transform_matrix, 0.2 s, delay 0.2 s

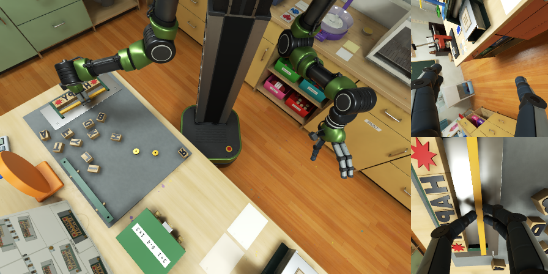R 130 -682 40, 4 -5 -100, 72 70 -1, 8, tips 0 -13 145, 12 13 147, -12 13 147. L 495 294 251, 77 14 -62, -61 -9 -78, 126, tips 0 75 145, 12 -74 147, -12 -74 147. Base. Camera 679 -203 869, -41 10 -91, 2 99 10
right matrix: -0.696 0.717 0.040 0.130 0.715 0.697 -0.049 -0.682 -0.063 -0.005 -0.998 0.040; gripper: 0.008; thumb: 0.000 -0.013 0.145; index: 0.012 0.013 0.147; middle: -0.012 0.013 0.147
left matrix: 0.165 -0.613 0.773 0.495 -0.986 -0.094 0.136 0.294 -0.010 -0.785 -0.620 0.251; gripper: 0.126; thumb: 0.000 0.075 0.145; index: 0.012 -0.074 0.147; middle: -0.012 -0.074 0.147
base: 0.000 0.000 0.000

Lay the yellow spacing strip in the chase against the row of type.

right matrix: -0.697 0.717 0.037 0.128 0.715 0.697 -0.045 -0.679 -0.058 -0.005 -0.998 0.039; gripper: 0.000; thumb: 0.000 -0.004 0.142; index: 0.012 0.005 0.144; middle: -0.012 0.005 0.144
left matrix: 0.165 -0.614 0.772 0.495 -0.986 -0.095 0.135 0.294 -0.009 -0.784 -0.621 0.251
